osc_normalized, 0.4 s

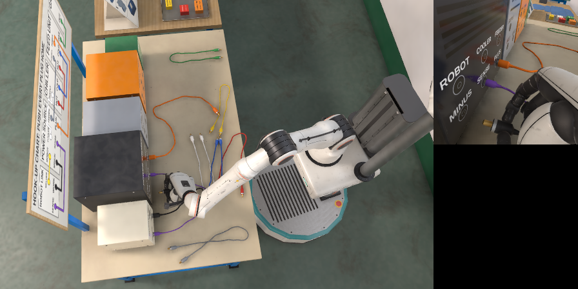R 773 -79 33, 44 -10 -89, -21 -98 0, 4, tips 24 47 155, 27 82 157, 9 64 89, -15 61 80, -31 59 72. Base. Camera 744 395 1683, -15 -35 -93, -94 33 3

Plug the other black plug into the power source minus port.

[0.132, -0.017, 0.043, 0.041, 0.191, -0.060, 1.00, 0.000, 0.000, 0.000, 0.000, 0.000, 0.000, 0.000, 0.000, 0.000, 0.000, 0.000, 0.000, 0.000, 0.000, 0.000, 0.000, 0.000, 0.000]
